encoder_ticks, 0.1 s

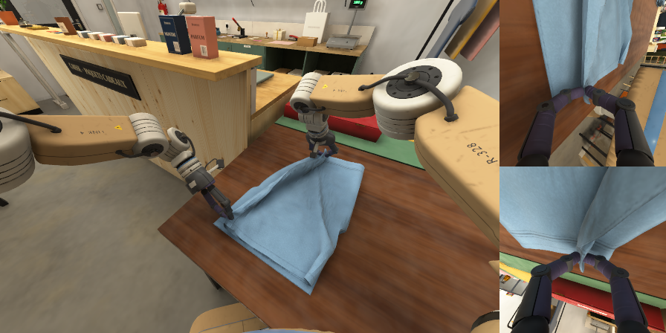R joints 108 10 -131 52 -80 5 81, 559 -391 833, 17 -50 -85, 69 68 -26, 0, tips 0 -11 145, 0 6 144. L joints 105 4 -126 69 -25 66 -135, 358 0 839, -57 -50 -66, -49 -43 75, 0, tips 0 10 144, 0 -5 142. Torso joints 374. Base. Camera 118 -16 1247, 71 -13 -69, -18 -98 0
3279,2164,560,2635,1140,2102,2965,0,0,-11,145,0,6,144,3246,2098,614,2833,1767,2800,516,0,0,10,144,0,-5,142,374,0,0,2048

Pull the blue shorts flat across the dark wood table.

3276,2159,559,2628,1140,2103,2964,0,0,-1,141,0,-6,139,3240,2102,609,2822,1772,2817,510,0,0,-14,130,0,26,121,374,0,0,2048
